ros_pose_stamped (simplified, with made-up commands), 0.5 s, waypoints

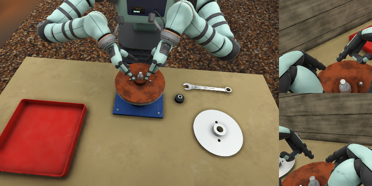R 509 -23 205, 0 76 -64, 100 0 0, 54, tips 13 -7 104, 13 83 106, 5 36 63. L 509 25 209, 0 -44 -90, -100 1 0, 53, tips 12 7 104, 13 -82 106, 5 -36 63. Base. Camera 905 14 638, -56 -2 -83, -7 100 3
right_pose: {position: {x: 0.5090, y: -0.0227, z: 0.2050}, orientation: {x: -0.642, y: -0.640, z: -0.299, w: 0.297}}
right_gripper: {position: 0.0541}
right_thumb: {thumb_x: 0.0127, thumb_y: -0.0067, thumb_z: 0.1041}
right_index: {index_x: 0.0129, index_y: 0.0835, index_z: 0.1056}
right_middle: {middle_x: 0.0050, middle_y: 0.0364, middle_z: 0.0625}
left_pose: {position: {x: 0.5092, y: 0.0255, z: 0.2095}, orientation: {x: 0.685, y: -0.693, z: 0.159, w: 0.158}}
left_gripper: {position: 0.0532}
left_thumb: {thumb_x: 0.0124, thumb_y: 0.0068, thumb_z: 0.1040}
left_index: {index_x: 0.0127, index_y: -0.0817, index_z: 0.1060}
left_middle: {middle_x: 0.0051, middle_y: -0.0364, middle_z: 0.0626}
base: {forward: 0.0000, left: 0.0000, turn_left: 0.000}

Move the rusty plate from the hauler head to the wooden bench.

right_pose: {position: {x: 0.5121, y: -0.0125, z: 0.1589}, orientation: {x: -0.645, y: -0.637, z: -0.300, w: 0.296}}
right_gripper: {position: 0.0433}
right_thumb: {thumb_x: 0.0128, thumb_y: 0.0005, thumb_z: 0.1047}
right_index: {index_x: 0.0130, index_y: 0.0805, index_z: 0.1050}
right_middle: {middle_x: 0.0048, middle_y: 0.0363, middle_z: 0.0626}
left_pose: {position: {x: 0.5118, y: 0.0109, z: 0.1606}, orientation: {x: 0.685, y: -0.693, z: 0.159, w: 0.159}}
left_gripper: {position: 0.0415}
left_thumb: {thumb_x: 0.0124, thumb_y: -0.0058, thumb_z: 0.1047}
left_index: {index_x: 0.0128, index_y: -0.0779, index_z: 0.1060}
left_middle: {middle_x: 0.0052, middle_y: -0.0364, middle_z: 0.0627}
base: {forward: -0.0001, left: -0.0001, turn_left: 0.000}
